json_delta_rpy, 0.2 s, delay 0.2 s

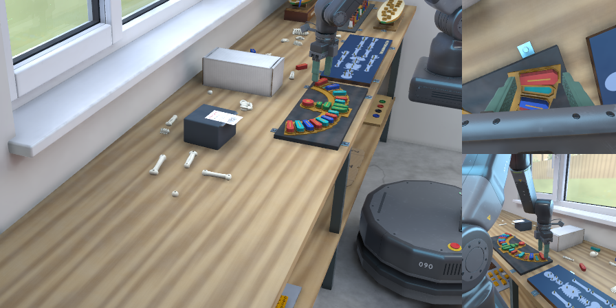R 460 200 51, 1 0 -100, -30 -95 0, 68. Base. Camera 28 2262 833, 30 -83 -47, -93 -36 3

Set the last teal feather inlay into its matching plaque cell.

{"arm": {"position": {"x": 46.2, "y": -26.4, "z": 3.8}, "rotation": {"roll": 0.0, "pitch": -3.3, "yaw": 3.3}, "grip": 0.64}}
